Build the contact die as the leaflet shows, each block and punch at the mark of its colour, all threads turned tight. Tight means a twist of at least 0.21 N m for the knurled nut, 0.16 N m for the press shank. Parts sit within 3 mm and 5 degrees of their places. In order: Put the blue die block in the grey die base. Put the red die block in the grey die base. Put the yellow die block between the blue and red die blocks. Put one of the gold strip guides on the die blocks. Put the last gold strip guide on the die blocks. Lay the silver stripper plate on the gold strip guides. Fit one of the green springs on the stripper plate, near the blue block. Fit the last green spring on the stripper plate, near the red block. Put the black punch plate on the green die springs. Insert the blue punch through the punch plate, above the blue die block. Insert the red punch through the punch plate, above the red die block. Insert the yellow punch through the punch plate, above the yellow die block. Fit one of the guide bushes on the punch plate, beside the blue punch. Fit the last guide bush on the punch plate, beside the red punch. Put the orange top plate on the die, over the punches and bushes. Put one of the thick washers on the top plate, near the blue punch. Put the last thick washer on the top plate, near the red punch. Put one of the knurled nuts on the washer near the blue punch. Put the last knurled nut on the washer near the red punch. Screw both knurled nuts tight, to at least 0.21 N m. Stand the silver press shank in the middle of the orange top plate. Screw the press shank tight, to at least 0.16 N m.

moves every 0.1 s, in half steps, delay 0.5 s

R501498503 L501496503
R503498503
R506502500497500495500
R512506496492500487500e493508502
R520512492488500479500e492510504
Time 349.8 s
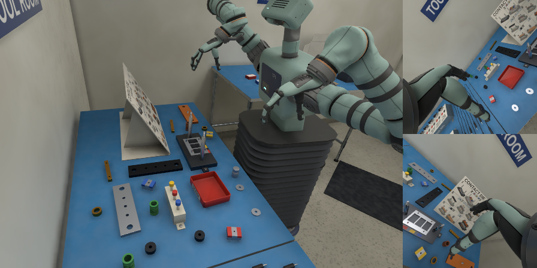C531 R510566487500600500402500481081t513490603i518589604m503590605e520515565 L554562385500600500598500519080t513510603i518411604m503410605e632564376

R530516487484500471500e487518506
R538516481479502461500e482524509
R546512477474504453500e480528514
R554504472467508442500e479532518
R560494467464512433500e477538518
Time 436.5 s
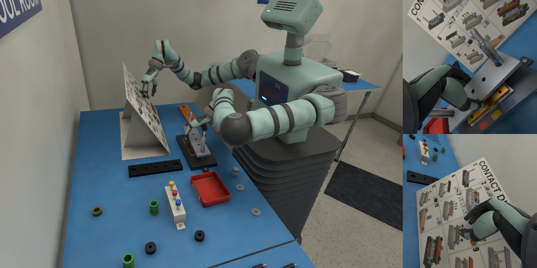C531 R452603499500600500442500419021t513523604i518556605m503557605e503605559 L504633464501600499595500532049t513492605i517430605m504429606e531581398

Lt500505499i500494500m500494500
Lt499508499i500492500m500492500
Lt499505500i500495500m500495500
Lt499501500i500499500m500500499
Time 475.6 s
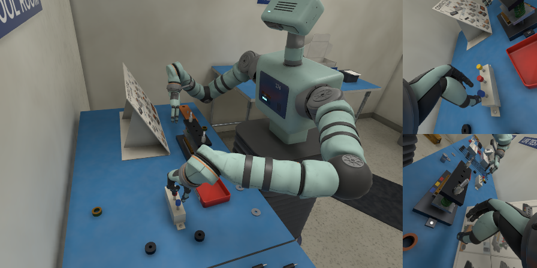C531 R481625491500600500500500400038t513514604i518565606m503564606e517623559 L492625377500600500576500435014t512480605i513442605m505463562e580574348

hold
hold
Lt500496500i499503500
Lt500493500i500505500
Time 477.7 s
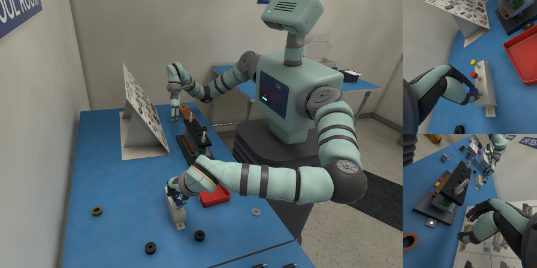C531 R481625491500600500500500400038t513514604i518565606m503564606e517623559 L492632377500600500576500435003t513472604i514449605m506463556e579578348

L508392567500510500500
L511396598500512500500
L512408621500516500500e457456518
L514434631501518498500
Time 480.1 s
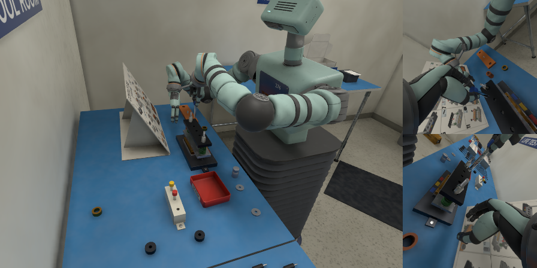C531 R481625492500600500500500400038t513514604i518565606m503564606e517623559 L501596472500600500541500409004t513472605i513449605m506462553e536559383

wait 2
L504498497
L504502497501500503500
L504510497
L504520497502500501500
L503528499
L503532499
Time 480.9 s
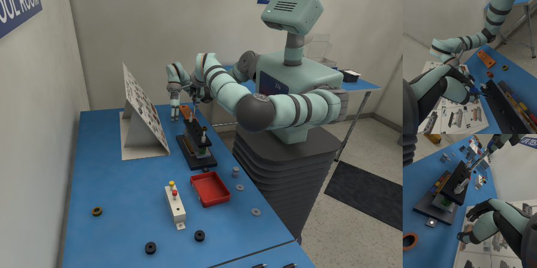C531 R481625492500600500500500400038t513514604i518565606m503564606e517623559 L501596472500600500541500409004t513472605i513449605m506462553e536559383

L503532499
L503526499
L504516500
L503508499
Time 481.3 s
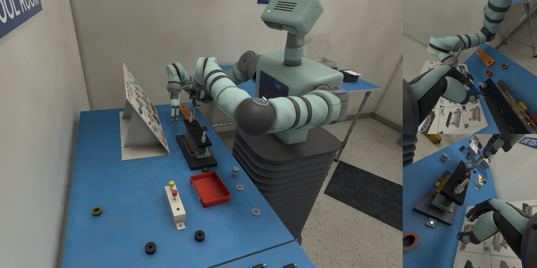C531 R481625492500600500500500400038t513514604i518565606m503564606e517623559 L501600471499600501541501409004t513472605i513449605m506462553e537561382

hold
hold
hold
L504502500
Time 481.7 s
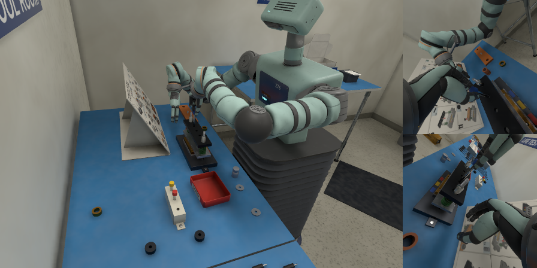C531 R481625492500600500500500400038t513514604i518565606m503564606e517623559 L501607471499600501541501409004t513472605i513449605m506462553e537566381

L504508500
L502518501
L502526501
L504532500
L504536500
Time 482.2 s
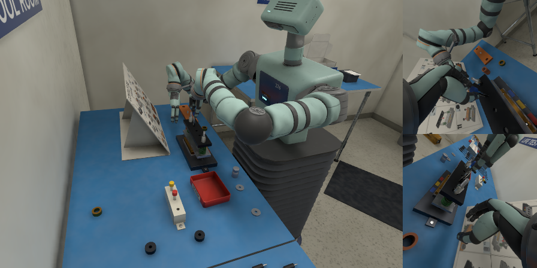C531 R481625492500600500500500400038t513514604i518565606m503564606e517623559 L501608471499600501541501409004t513472605i513449605m506462553e537567381

L503532499
L503524499
L503514499
L503506499
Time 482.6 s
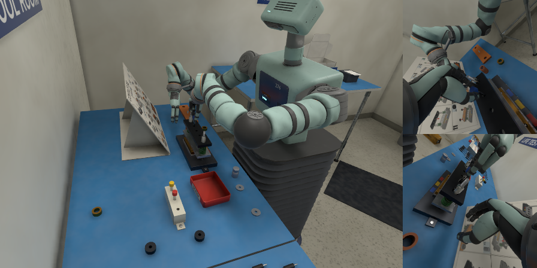C531 R481625492500600500500500400038t513514604i518565606m503564606e517623559 L501613472499600501541501409004t513472605i513449605m506462553e536570382

hold
hold
Lt501494498i500505498
Lt501500500i500501500
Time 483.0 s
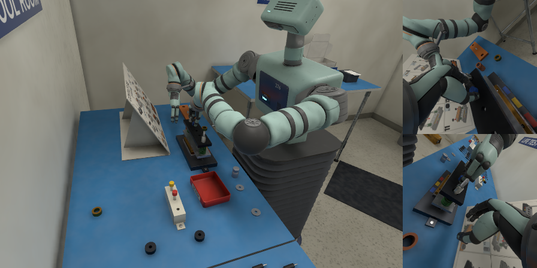C531 R481625492500600500500500400038t513514604i518565606m503564606e517623559 L501620472499600501541501409004t513472605i513449605m506462553e537575382

Lt500501500i500499500
Lt500502500i500499500
Lt500503500i500498500
Lt500504500i500498500
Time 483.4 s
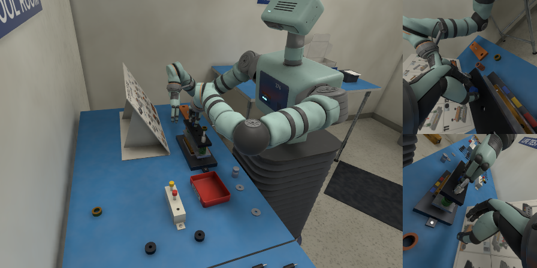C531 R481625492500600500500500400038t513514604i518565606m503564606e517623559 L501620472499600501541501409004t513472605i513449605m506462553e537575382

Lt500507500i500495500m500501504
Lt500508500i500494500m500500505
Lm500500505
Lt500505501i500496500m500500505
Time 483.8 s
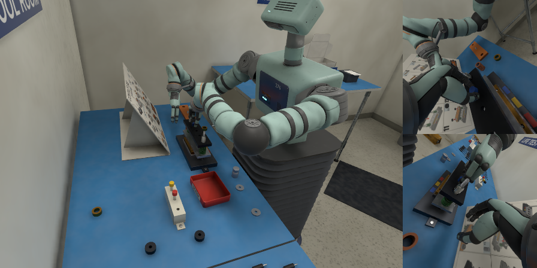C531 R481625492500600500500500400038t513514604i518565606m503564606e517623559 L501620472499600501541501409006t513473604i513447605m506462553e537575382

Lm500500504
Lt500499500i500501500m499501504
Lt500495499i500506499m500500501
Lt501490498i501510498m500500498
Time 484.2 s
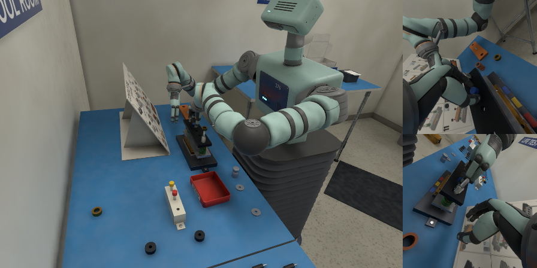C531 R481625492500600500500500400038t513514604i518565606m503564606e517623559 L501620472499600501541501409013t513478604i513442605m506463556e537575382

Lt501489498i501510498m500500497
L502492501t501493499i501506499m500500498
L502478501t500501500i500499500m500500501
L502464496t499506501i499495501m500500503
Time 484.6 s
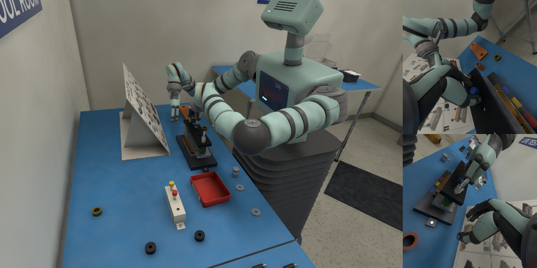C531 R481625492500600500500500400038t513514604i518565606m503564606e517623559 L501620472499600501541501409014t513479604i513441605m505463561e537575382

L502454492t499507501i499494501
L499460475500496500500
L495478448500492500500m500500501
L490492419500488500500
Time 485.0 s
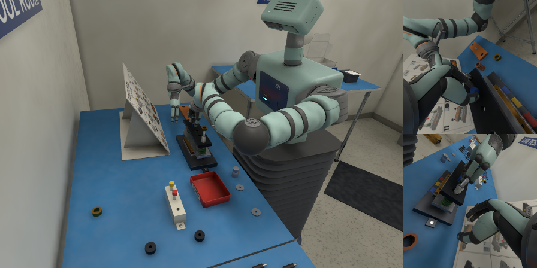C531 R481625492500600500500500400038t513514604i518565606m503564606e517623559 L501619472499600501541501409004t513473603i514448604m505463559e537575382

L487496390500484500500
L486498374500482500500
L483498370500482500500
L483496370498482499500
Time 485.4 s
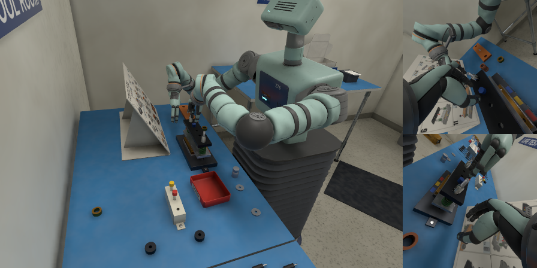C531 R481625492500600500500500400038t513514604i518565606m503564606e517623559 L501612468499600501543501410014t512479604i513442605m505463562e538570380

L483498370498480499500
L482498372498480499500
L482498372498482499500
L483502375498482499500
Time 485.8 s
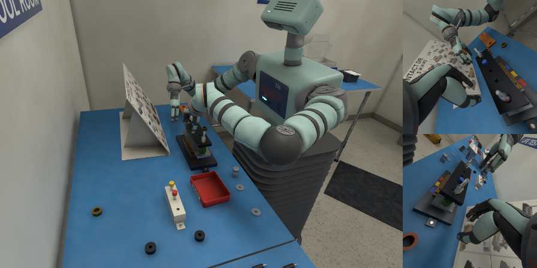C531 R481625491500600500500500400038t513514604i518565606m503564606e517623559 L497611444499600501554502416014t512480605i513442605m505463562e549569365

L484512377498482499500
L486528396498484499500
L489550425498488499500
L495554457497492501500
